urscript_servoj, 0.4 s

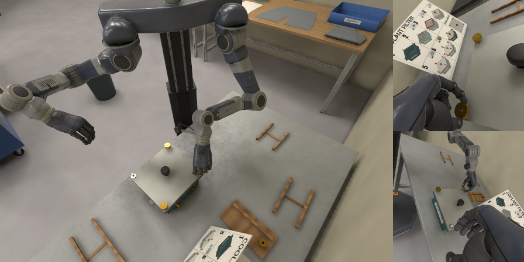R joints 107 70 -69 95 110 -109 -80, 266 -436 322, 0 -1 -100, 26 97 -1, 40, tips 15 19 124, 21 74 126, 4 74 125, -13 75 122, -28 76 109. L joints 31 29 -91 102 2 -75 49, 412 -19 125, 0 0 -100, -95 30 0, 5, tips 2 -32 124, 28 -61 125, 7 -43 71, -9 -41 64, -22 -40 58. Torso joints 754. Base. Camera 855 -88 916, -64 10 -76, 22 97 -5
servoj([1.8631, 1.2235, -1.2089, 1.6549, 1.9120, -1.9044, -1.4003]) # right
rq_move(149) # right
set_thumb([0.015, 0.019, 0.124]) # right
set_index([0.021, 0.074, 0.126]) # right
set_middle([0.004, 0.074, 0.125]) # right
set_ring([-0.013, 0.075, 0.122]) # right
set_little([-0.028, 0.076, 0.109]) # right
servoj([0.5381, 0.5040, -1.5836, 1.7796, 0.0280, -1.3089, 0.8607]) # left
rq_move(242) # left
set_thumb([0.002, -0.032, 0.124]) # left
set_index([0.028, -0.061, 0.125]) # left
set_middle([0.007, -0.043, 0.071]) # left
set_ring([-0.009, -0.041, 0.064]) # left
set_little([-0.022, -0.040, 0.058]) # left
set_torso([0.754])
set_base([0.000, 0.000, 0.0000])

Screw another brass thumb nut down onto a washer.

set_middle([0.004, 0.073, 0.125]) # right
set_little([-0.028, 0.077, 0.109]) # right
servoj([0.5385, 0.5041, -1.5843, 1.7786, 0.0286, -1.3075, 0.8598]) # left
rq_move(233) # left
set_thumb([-0.003, -0.029, 0.125]) # left
set_index([0.032, -0.064, 0.125]) # left
set_middle([0.006, -0.043, 0.070]) # left
set_base([0.000, 0.000, -0.0001])
